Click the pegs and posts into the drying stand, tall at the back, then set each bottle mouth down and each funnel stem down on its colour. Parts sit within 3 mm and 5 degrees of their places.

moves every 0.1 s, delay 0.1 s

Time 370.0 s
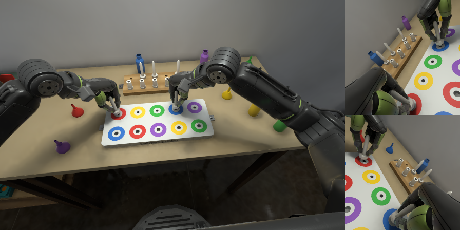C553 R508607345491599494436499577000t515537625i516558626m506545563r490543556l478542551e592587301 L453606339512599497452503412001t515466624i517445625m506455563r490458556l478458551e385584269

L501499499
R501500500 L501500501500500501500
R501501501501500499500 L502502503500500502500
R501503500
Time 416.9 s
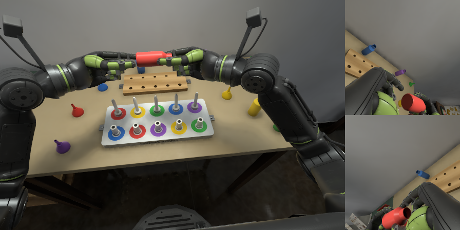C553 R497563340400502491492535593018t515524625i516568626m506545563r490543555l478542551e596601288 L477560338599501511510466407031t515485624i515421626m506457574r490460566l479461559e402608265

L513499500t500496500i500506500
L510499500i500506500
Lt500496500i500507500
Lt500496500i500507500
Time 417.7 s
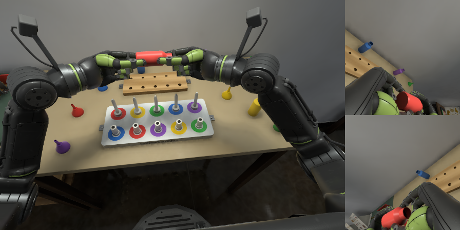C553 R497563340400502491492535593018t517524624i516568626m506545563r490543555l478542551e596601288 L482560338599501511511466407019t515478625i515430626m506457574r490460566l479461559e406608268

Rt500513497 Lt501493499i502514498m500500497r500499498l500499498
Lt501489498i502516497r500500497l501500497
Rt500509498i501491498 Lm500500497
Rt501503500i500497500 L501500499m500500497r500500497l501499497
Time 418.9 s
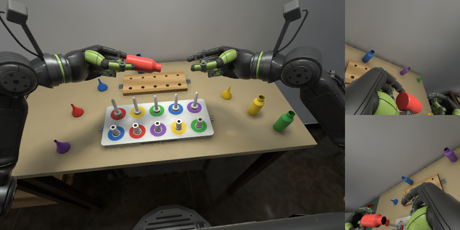C553 R519566339403522489497532595036t516512625i515582626m506545569r490541561l478540555e613590279 L474562338597524500506476403018t515478624i515433626m506456565r491459557l479460552e398601269

R538505494504497482500m500499504r500500502l500500502 L491500501506508515500
R537506493504498483500 L491500500505508515500
R537506493504498483500 L491501500505507515500m500499499r500499499l500499499
R537506493504497482500r500500502l501500502 L491501500506507515500
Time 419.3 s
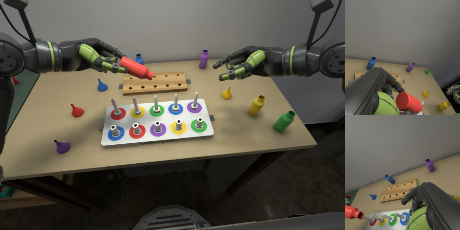C553 R536570336413547488501527596036t515512625i515582626m506544574r490541563l478540558e624578270 L470564339589546492499485401018t515478624i515433626m506456563r490458557l478459551e394593274

R537506494505498482500r500500502 L492501500506508515500
R538506494505498483500 L491500501506508515500
R538506492504498483500l500499501e509476478 L492501500506508515500
R536506492504498483500e503500485 L492501499506507515500
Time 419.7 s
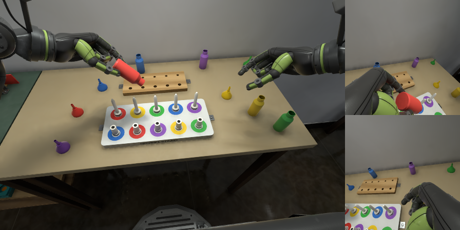C553 R554573333429569488503520598036t515512625i515582626m506544574r490541565l479540559e631564259 L466565339574566487489493401019t515478624i515433626m506455562r490458556l478458550e392586278

R537507492504498482500e499516491 L492501500506507516500
R538507492504498482500e497522493 L492501500506508516500
R537507493504498482500e496520495 L492501500506508515500
R537508493504498482500e496517494 L492501500506507515500
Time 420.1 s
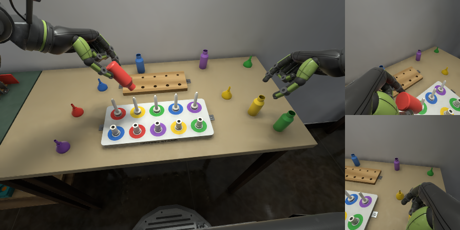C553 R571577330450586490503513599036t515512625i515582626m506544574r490541566l479539560e631568254 L462567339555582486478498402019t515478624i515433626m506455562r490458556l478458550e391579281

R536508492504498482500 L492501499505507515500
R535509492504499482500 L492502499505508515500
R533511493504499482500 L492502499506508515500
R525518494504498482500 L492502499506508515500
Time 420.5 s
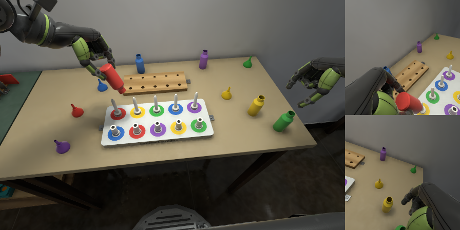C553 R587581327475597494503507600036t515512625i515582626m506544574r490541566l479539560e629576251 L458569340533594488467500406019t515478624i515433626m506455562r490458556l478458550e391574284

R517525495504498482500 L492502499506508515500
R509527496503498485500 L493506499506507514500
R502524498502499489500 L495510498505507513500
R499514499502500493500 L497514498504506512500
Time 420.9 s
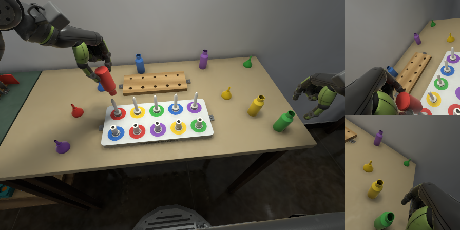C553 R595592326499600498500502600036t515512625i515582626m506544574r490541566l479539560e627583246 L454571340510599494457500410019t515478624i515433626m506455562r490458556l478458550e391570285

L498516499504504509500
L499511499502502504500
hold
L499499499500500500500
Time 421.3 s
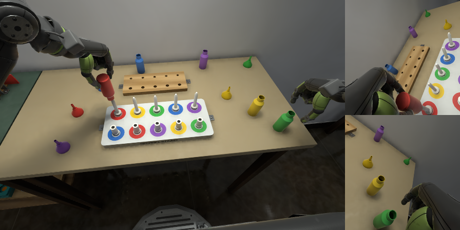C553 R595594326503600500500500600036t515512625i515582626m506544574r490541566l479539560e626585244 L453577340499600498452498412019t515478624i515433626m506455562r490458556l478458550e391571285

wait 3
R499498499
L499500500
hold
L499499499
hold
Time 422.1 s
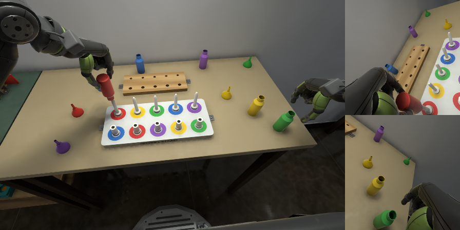C553 R595594326503600500500500600036t515512625i515582626m506544574r490541566l479539560e626585244 L453577340499600498452498412019t515478624i515433626m506455562r490458556l478458550e391571284

R499499499 L499499499
R497504499t500505500i500496500 L499504499t500488498r500499500
R495513499 L499514500499500499500
R495519499i500495500 L499522500499500498500
R496520499t500504500i500495500 L499526500
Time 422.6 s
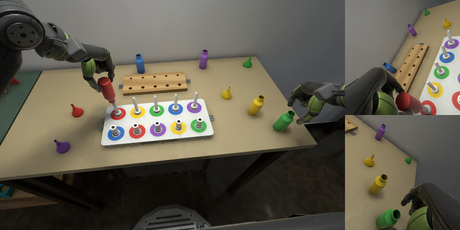C553 R594598326503600500500500600031t516516625i515579626m506544574r490541566l479539560e626586243 L453581340500600497452498412019t514478624i515433626m506455562r490457556l478458550e390573283

R497518499t499504500i499495500 L499526499
R498513499t499504500i499494500 L499522499
R499508499500500500500t500504500i500494500 L499517499
Rt500504500i500493500 L500512499
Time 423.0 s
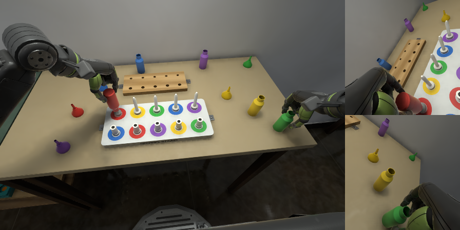C553 R593605326502600500500500600023t515520625i515573626m506544573r490541566l479539560e624590240 L453592340501600497452498412019t514478624i515433626m506455562r490457556l478458550e389579279

Rt500505500i500496500 L500507499
R500501499t500505500i500499500
Rt500505500
Rt500502499i500495499
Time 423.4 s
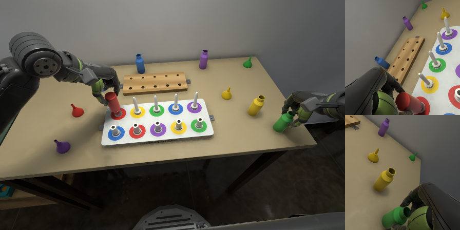C553 R593606326503600500500500600018t515524625i515571626m506543573r490541566l479539560e623590240 L453595340501600497452498412019t514478624i515433626m506455562r490457556l478458550e389581278

Rt500506499i501490498m500500501r500500499l500501499 L499500500
Rt501510498i502486497m500500497r500500497l501500497
Rt501512497i502486496
Rt501513497i502486497m500500497r500500497l501501497
Rm500500497r500500497l501500497
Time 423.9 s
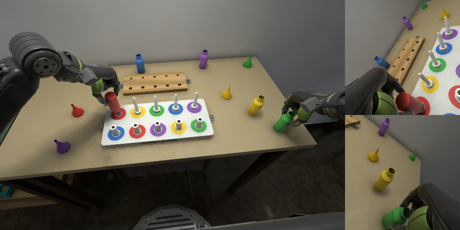C553 R593606326502600500500500600016t515525625i515568626m506544571r490541563l479539558e623591240 L453595340501600497452498412019t514478624i515433626m506455562r490457556l478458550e389581278

Ri501487497m500500497 L500499499
Rt501512497m500500497r500500497l500500498
L501500500
Rm500500497r500501497l500500498
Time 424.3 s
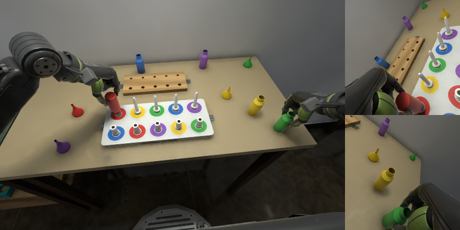C553 R593606326502600500500500600016t515525624i515568626m507544567r491540560l479539555e623591240 L453595340501600497452498412019t514478624i515433626m506455562r490457556l478458550e389581278

hold
Rm500501498l500501498
Rm500501498r499501498
Lt502488497
R500498499 Lt502491498i502509498
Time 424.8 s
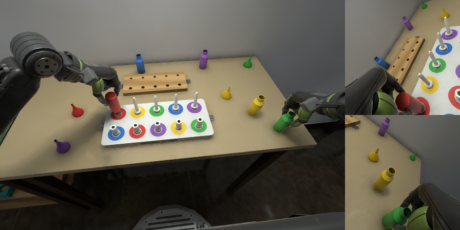C553 R593606326502600500500500600017t515525624i515568626m507544563r490542557l479540552e623591240 L453595341501600497452498412019t514478624i515433626m506455562r490457556l478458550e389581278

R500486499499500501500r500502499l500501499 L500499499500501500500t501497500i501503500
R500472500499500504500 Lt500501500i500499500
R501460501498501510500 Lt499503500i499497500
R501455501497502516500 L499498500t500505500i500495500
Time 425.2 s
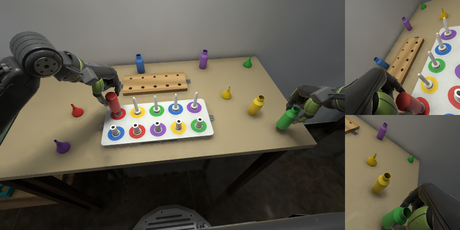C553 R593598326498600498500502600017t515525624i515568626m507545563r490543556l478541551e625588242 L453595340501600497451498413021t514479624i515432626m506455562r490457556l478458550e389581278

R497456501496502518500 L499486500t500514500i500484499m500501505r500502503l500502503
R490461502496502518500 L500473499500500499500t501509500i500487499m500502507r500503504l500501503
R478470503496502519500 L501467499498498495500t501505500m500501508r500501505l501502506
R466479505495502519500e506482510 L501468499496495490500t501499500i500498500m500500506r500501503l501501503
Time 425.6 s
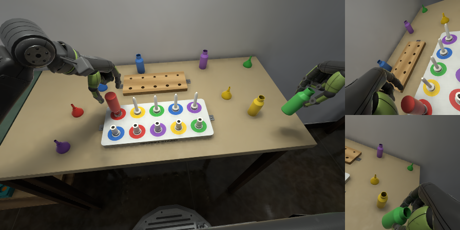C553 R589580326471595493503508600017t515525624i515568626m507545563r490543556l478542551e628581250 L454587340502600497451498413038t514490624i515418625m506456568r490459559l478460553e389578280

R458486506495502518500e506481508 L502478499495493487500m500500505l500500502
R452489506496503519500e504482508 L503487499495492485500i500501500r500500502l501501503
R450491507496503519500 L504492499494492484500r500500502
R450492507497502519500 L503492499494492485500l501501503
